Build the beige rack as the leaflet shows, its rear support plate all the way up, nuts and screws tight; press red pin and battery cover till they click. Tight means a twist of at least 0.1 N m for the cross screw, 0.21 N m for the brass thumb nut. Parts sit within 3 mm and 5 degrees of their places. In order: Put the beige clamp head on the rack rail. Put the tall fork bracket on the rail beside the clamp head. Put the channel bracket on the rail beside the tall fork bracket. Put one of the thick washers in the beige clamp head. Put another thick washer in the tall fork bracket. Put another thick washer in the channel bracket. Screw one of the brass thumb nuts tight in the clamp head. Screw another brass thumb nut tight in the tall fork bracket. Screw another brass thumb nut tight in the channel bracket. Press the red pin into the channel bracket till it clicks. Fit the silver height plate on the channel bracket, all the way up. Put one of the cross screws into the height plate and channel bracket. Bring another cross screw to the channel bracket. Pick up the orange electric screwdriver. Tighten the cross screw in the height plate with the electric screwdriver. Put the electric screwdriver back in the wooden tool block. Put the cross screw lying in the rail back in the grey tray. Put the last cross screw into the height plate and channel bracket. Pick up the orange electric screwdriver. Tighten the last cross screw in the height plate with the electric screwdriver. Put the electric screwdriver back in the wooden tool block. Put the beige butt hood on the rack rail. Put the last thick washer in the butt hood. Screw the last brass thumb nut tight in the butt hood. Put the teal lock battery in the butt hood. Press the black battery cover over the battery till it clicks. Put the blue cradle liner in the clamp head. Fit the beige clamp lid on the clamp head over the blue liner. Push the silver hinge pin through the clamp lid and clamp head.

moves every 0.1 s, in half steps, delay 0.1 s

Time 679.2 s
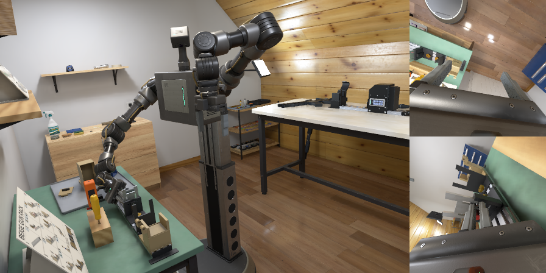C515 R400648537568522430448581475010e361593640 L502564489500600500567500426110e556483518

R506500494518498474500
R504502493524500465500
R503502495524500465500
R500502500516500477500
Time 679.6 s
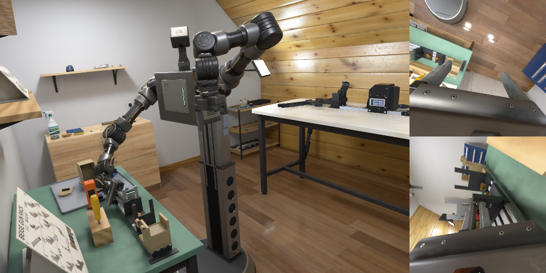C515 R400648537571519432460590483010e363594638 L502564489500600500567500426110e556483518

R496502507
R495502509
R495502509501500498500
hold
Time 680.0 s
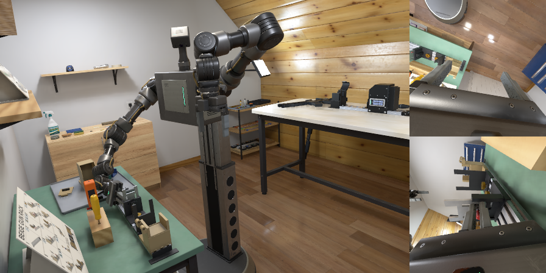C515 R400648537573516433469595489010e364594637 L503564489500600500567500426110e556483518

hold
R496502507
R500500500499500502540
R501500498499500502540
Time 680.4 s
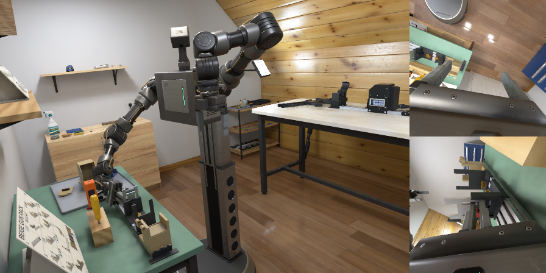C515 R399648538573516433470595490010e364595637 L502564489500600500567500426110e556483518

R501500498500500500540
R499500502500500500535
hold
hold
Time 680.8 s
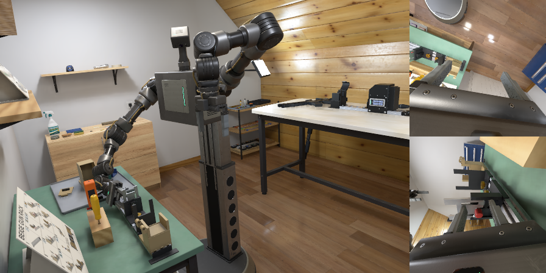C515 R399648538573516433470595489050e364594637 L502564489500600500567500426110e556483518

hold
hold
R496496507
R486492522
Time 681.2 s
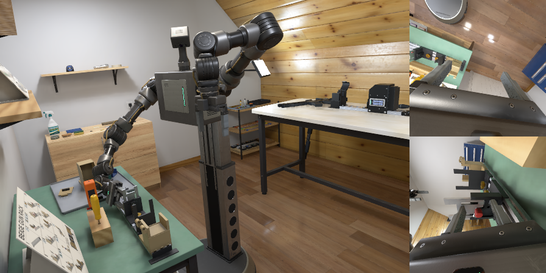C515 R399648538573516433470595489056e364594638 L502564489500600500567500426110e556483518

R483478532512504496500
R490460532530508490500
R502438524547514484500
R506426520559520480500
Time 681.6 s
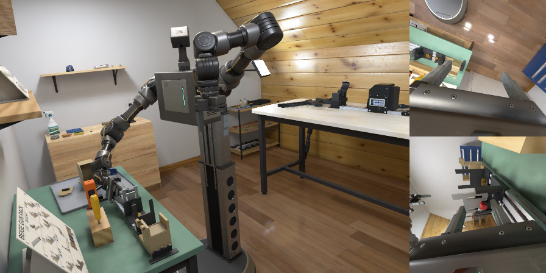C515 R397643543571521433473596502056e358592645 L502564489500600500567500426110e556483518

R505422515563526477500
R498420511564528476500e459448522
R491424506564532476500
R483422501563534477500
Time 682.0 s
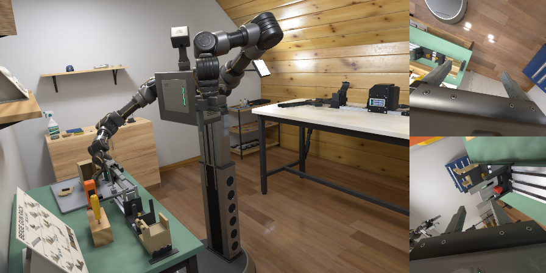C515 R397628546564539434492589544056e349585653 L502564489500600500567500426110e556483518

R478424498563538477500
R472422492560540478500
R465428488559544480500
R458438484556548480500
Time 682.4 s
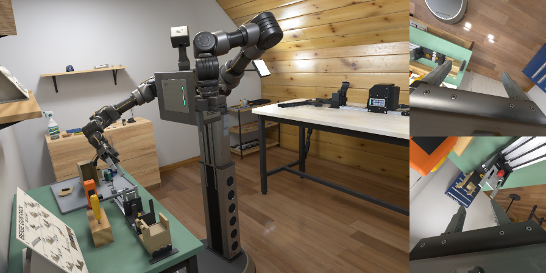C515 R393613545554557438520563575056e343573650 L502564489500600500567500426110e556483518

R450456482554550481500
R444472477551552482500
R436496475549554485500
R432516470548558487500
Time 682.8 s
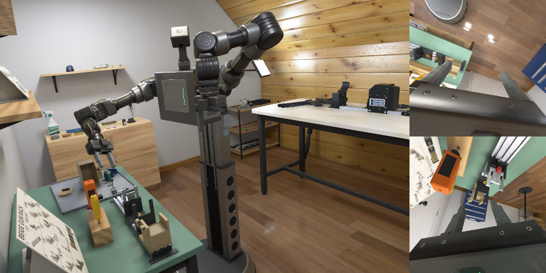C515 R383605541542572444552531579056e342561641 L502564489500600500567500426110e556483518

R426536467544558489500
R425550466540556489500
R435556472530548493500
R450554479521536496500
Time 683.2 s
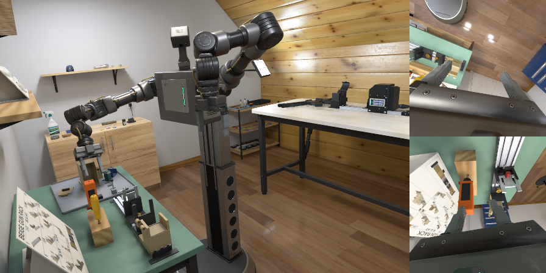C515 R369612535529583453580505559056e347555630 L502564489500600500567500426110e556483518

R471538487512520500500
R487520494504510500500
R496504500
hold
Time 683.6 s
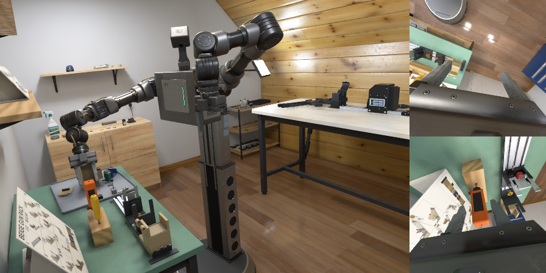C515 R364619533524587456588500548056e351555624 L502564489500600500567500426110e556483518

R500500500
R501502498
R506510487
R512520477
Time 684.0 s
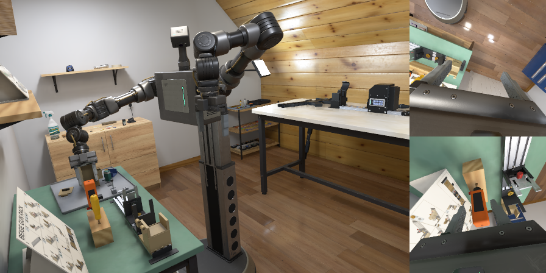C515 R363619533524586456588500548056e351555624 L502564489500600500567500426110e556483518

R520532463
R525540455
R526540453
R523536458
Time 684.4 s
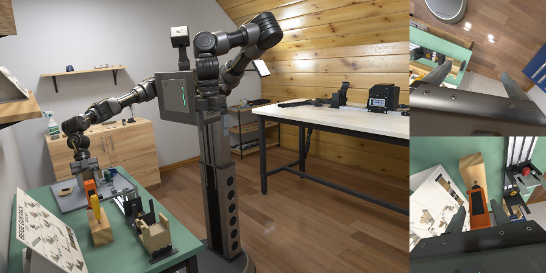C515 R367625525524586456588500548056e357557617 L502564489500600500567500426110e556483518

R517528468
R512520477
R506510490
R502504497
